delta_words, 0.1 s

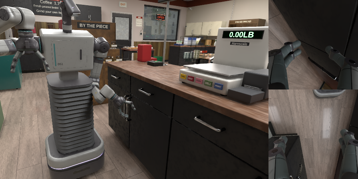R -501 167 836, 0 100 0, 86 0 50, 126, tips 0 -75 146, 12 74 147, -12 74 147. L -14 536 1163, 72 69 3, 69 -72 3, 60, tips 0 39 145, 12 -38 147, -12 -38 147. Camera 1185, 1 30 96, 100 -3 0

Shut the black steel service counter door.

done
